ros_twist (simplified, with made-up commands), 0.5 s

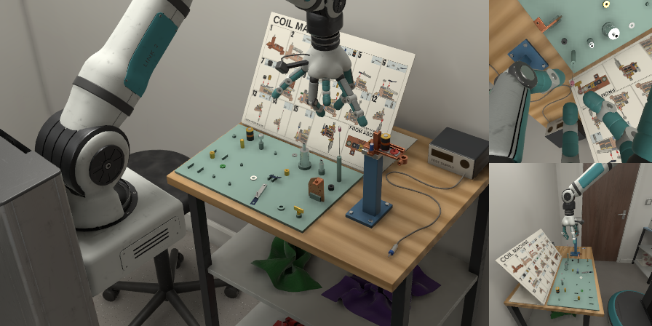R 684 27 219, 0 -2 -100, 99 13 0, 30, tips 0 -23 147, 112 -36 129, 13 19 147, -14 18 147, -113 -36 129. Base. Camera -444 -944 1162, 54 60 -59, 71 -70 -6

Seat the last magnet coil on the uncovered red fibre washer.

twist: {linear: {x: 0.016, y: 0.231, z: -0.102}, angular: {x: 0.02, y: 0.00, z: 0.51}}
gripper: {position: 0.030}
thumb: {thumb_x: 0.000, thumb_y: 0.000, thumb_z: 0.000}
index: {index_x: 0.000, index_y: 0.000, index_z: 0.000}
middle: {middle_x: 0.000, middle_y: 0.000, middle_z: 0.000}
ring: {ring_x: 0.000, ring_y: 0.000, ring_z: 0.000}
little: {little_x: 0.000, little_y: 0.000, little_z: 0.000}
cmd_vel: {linear: {x: 0.000, y: 0.000}, angular: {z: 0.000}}
